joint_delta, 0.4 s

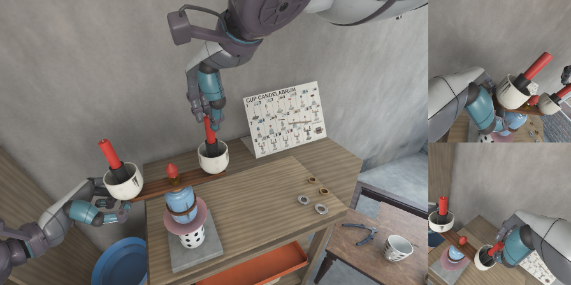R joints 128 36 -100 113 69 -81 87, 684 -39 454, 5 2 -100, 99 -13 5, 25, tips 21 35 153, 33 82 155, 9 80 154. L joints 48 29 -10 86 93 -73 20, 753 164 290, -28 -89 -37, -95 30 0, 19, tips 24 -30 133, 25 -84 135, 9 -55 78. Torso joints 535. Camera 374 142 652, 69 -41 -59, -57 -82 -10

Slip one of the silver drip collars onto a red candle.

R528499513487534488479507t501496500i500504500m500504500 L502500500500500500501485t500491497i502512496m500500500 T499
